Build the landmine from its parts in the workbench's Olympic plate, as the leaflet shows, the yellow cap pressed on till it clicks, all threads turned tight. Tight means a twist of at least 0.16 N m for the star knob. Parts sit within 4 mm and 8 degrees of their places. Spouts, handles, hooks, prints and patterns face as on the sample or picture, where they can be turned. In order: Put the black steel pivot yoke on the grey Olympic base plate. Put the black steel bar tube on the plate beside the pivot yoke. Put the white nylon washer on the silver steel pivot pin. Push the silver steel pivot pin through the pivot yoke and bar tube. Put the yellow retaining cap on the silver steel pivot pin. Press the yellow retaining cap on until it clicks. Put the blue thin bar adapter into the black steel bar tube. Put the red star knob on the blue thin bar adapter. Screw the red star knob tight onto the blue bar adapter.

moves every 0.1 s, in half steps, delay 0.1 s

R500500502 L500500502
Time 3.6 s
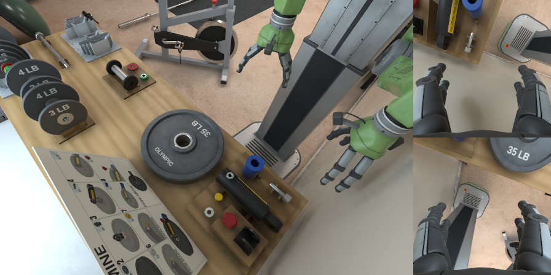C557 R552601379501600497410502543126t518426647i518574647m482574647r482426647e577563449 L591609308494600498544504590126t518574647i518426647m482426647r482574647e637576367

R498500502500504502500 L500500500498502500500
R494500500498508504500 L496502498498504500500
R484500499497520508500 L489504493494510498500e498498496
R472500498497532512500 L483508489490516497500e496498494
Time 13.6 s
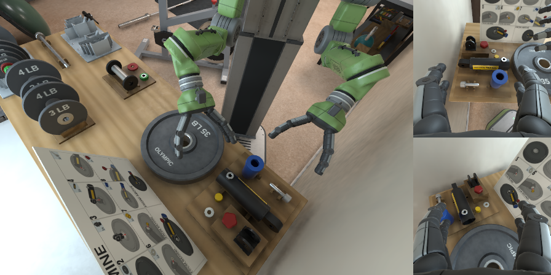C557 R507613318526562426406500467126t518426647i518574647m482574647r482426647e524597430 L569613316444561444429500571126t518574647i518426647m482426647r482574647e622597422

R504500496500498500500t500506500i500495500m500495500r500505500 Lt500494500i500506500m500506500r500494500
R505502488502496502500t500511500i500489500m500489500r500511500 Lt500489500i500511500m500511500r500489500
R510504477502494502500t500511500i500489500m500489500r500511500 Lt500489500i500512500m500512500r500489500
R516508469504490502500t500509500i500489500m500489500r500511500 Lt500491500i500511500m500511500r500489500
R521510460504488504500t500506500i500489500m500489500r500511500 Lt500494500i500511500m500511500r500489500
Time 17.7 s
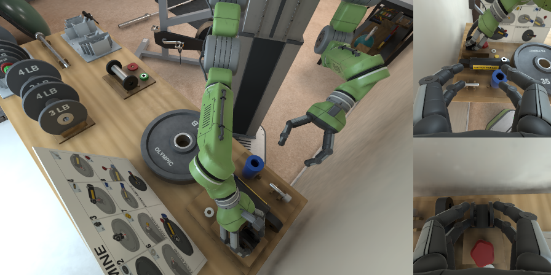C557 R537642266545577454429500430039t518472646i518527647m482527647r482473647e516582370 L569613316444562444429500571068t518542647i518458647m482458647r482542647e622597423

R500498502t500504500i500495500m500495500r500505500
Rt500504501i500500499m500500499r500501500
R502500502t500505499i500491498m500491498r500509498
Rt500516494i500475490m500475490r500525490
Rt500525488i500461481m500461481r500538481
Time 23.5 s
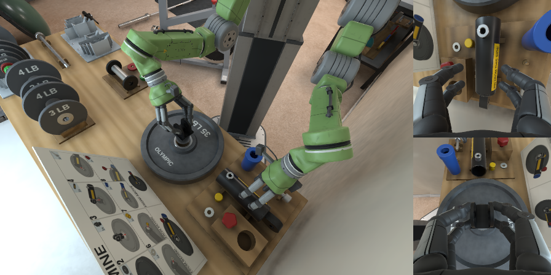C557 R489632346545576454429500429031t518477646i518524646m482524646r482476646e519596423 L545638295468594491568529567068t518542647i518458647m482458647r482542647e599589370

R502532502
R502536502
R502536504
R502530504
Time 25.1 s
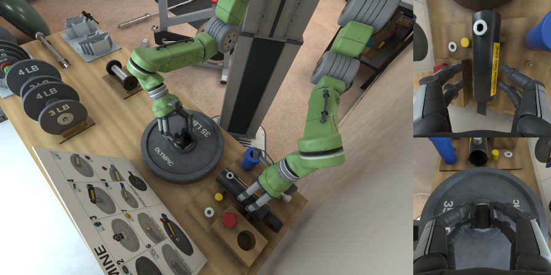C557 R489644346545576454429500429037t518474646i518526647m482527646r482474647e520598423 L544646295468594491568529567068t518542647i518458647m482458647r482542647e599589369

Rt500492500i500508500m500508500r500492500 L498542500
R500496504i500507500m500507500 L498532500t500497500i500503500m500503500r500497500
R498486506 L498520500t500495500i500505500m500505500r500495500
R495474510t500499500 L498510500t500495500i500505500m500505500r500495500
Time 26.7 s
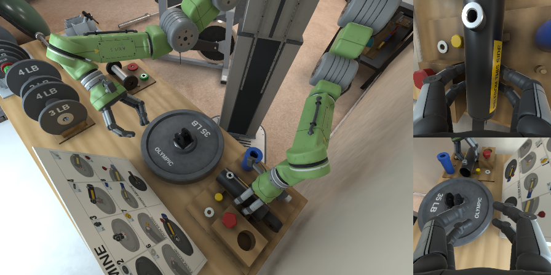C557 R453623336562565456442501419039t518472646i518527646m482527646r482472646e482584402 L543653295469595492568528567053t518535646i518466646m482467646r482534646e598589369

R488490499 L494430504
R498494504 L493416509
L485412513
L477414518
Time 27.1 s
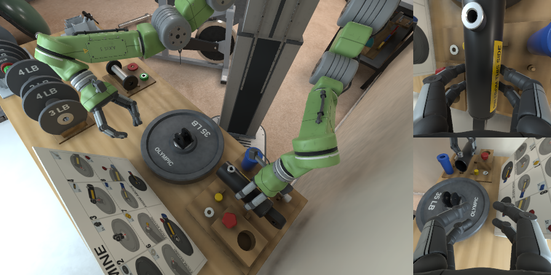C557 R451622335563564456442500418039t518472646i518527646m482528646r482472646e480582401 L541639296468594491568529567053t518535646i518466646m482467646r482534646e597588370

R502498502 L464430529
L453444542
L441462559
L431472568
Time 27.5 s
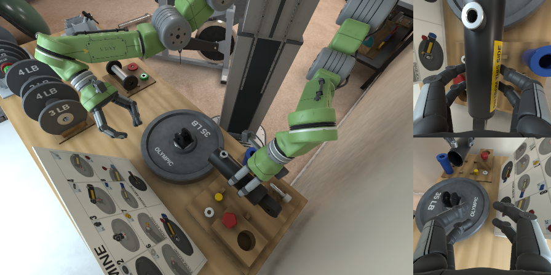C557 R451622335563564456442500418039t518472646i518527646m482528646r482472646e480582401 L531630304468594491568529567053t518535646i518466646m482467646r482534646e594587372

L428478574
L426480576
L426482574
L428486576500500500500
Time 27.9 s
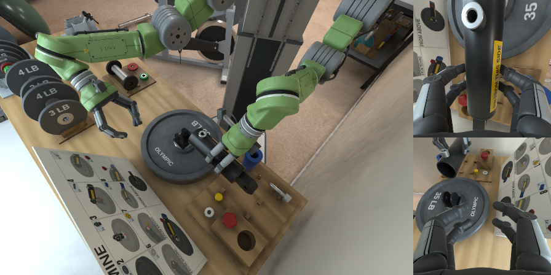C557 R451622335563564456442500418039t518472646i518527646m482528646r482472646e480582401 L516628319469595491568529567053t518535646i518466646m482467646r482534646e588587378

L428486576
L428486576
L430488576
L430490578
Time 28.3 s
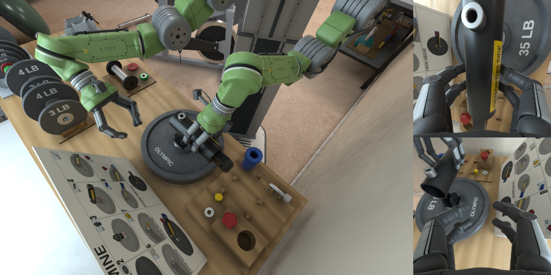C557 R451622335563564456442500418039t518472646i518527646m482528646r482472646e480582401 L500627334469595492568529568053t518535646i518466646m482467646r482534646e582585383

L430492578
L432492578
L434492576
L435492571
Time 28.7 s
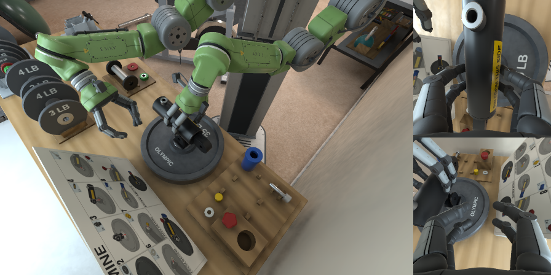C557 R451622335562564456442500418039t518472646i518527646m482528646r482472646e480582401 L485628349469595492568529568053t518535646i518466646m482467646r482534646e574583387

L443496563
L452498554
L465502543
L476500532
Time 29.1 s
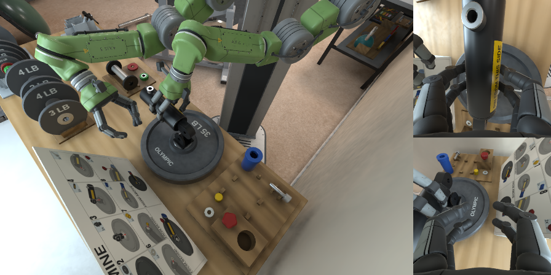C557 R451622335563564456442500418039t518472646i518527646m482528646r482472646e480582401 L474629360469595492568529568053t518535646i518466646m482467646r482534646e567579391

L487500519
L493496513
hold
hold
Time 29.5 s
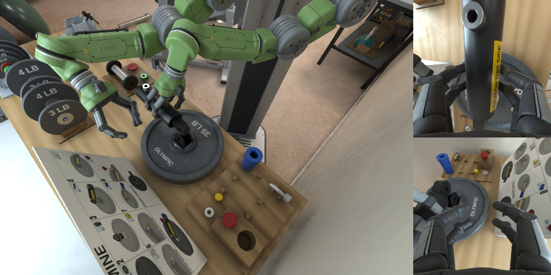C557 R451622335562564456442500418039t518472646i518527646m482528646r482472646e480582401 L471631363468595492568529568053t518535646i518466646m482467646r482534646e565579391

hold
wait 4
R504496504 L504490504498500498500
Le496504500
hold
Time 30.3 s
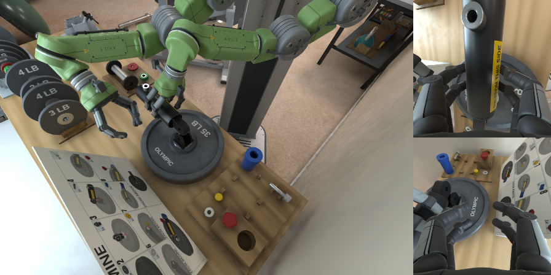C557 R451622335563564456442500418039t518472646i518527646m482528646r482472646e480582401 L472631363469595492568529567053t518535646i518466646m482467646r482534646e565579392

hold
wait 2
L504490502
L504494502496500498500
L504496502
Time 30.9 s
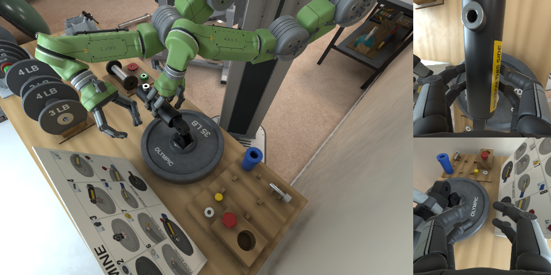C557 R451622335563564456442500418039t518472646i518527646m482528646r482472646e480582401 L472631363469595491568529567053t518535646i518466646m482467646r482534646e565579392

L504502502496498498500
L504506502
L504512504
L504514504
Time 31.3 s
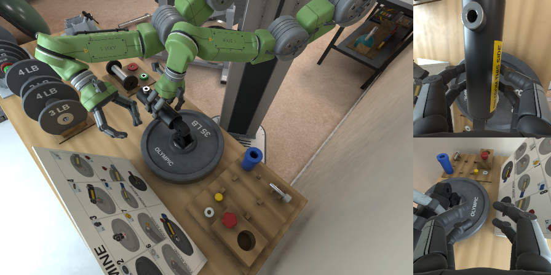C557 R451622335563564456442500418039t518472646i518527646m482528646r482472646e480582401 L472635362470595489568529568053t518535646i518466646m482467646r482534646e565580392

L504520504
L504522502
L504524502
L504522502
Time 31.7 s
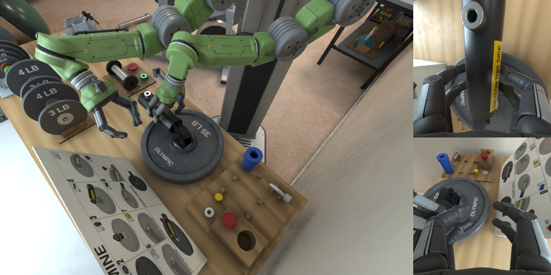C557 R451622335562564456442500418039t518472646i518527646m482528646r482472646e480582401 L472641363470595490568529568053t518535646i518466646m482467646r482534646e565580392

L504514504
L504508504
L502498504
L504496502
